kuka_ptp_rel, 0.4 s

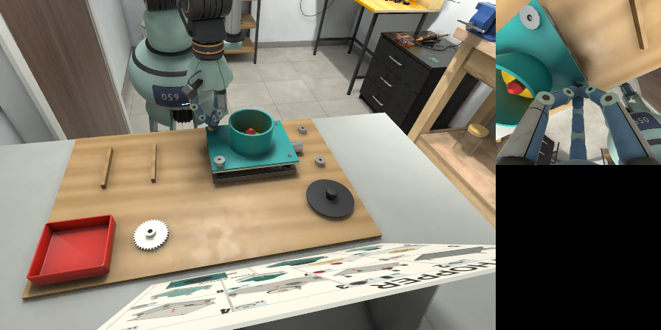R joints -15 15 119 -3 37 165, 383 110 88, 1 0 -100, -84 -54 -1, 0, tips 0 -8 147, 6 4 147, -7 3 147. Torso joints 273. Base. Camera 915 94 470, -69 14 -71, 15 99 5

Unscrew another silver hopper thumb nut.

PTP_REL {A1 0.25, A2 0.73, A3 0.15, A4 0.57, A5 -0.86, A6 -12.47}
SET_thumb({thumb_x 0.0, thumb_y -1.4, thumb_z 0.1})
